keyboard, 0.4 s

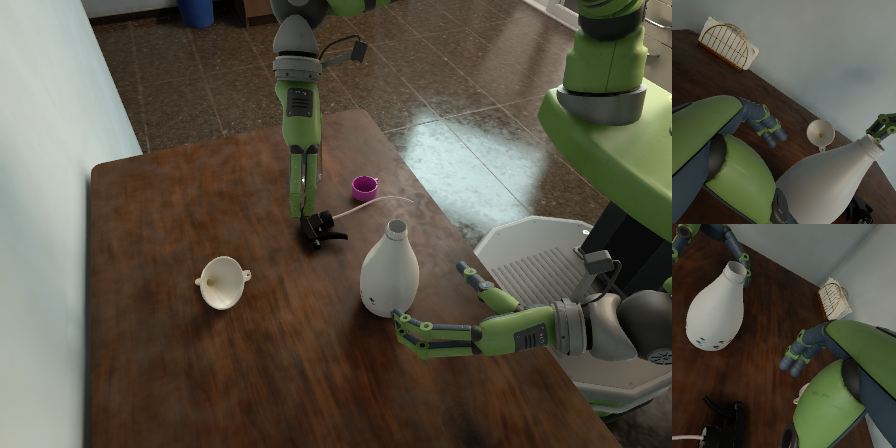R -49 452 505, -7 100 4, 0 4 -100, 99, tips 15 -16 143, 23 98 144, 6 98 144. L 135 507 339, -61 38 70, 76 0 65, 116, tips 15 25 142, 23 -106 143, 6 -106 144. Camera 1345, 0 73 68, 100 0 0

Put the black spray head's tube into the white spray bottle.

R> d6 f40 w5 q1 l2 x1 L> x1
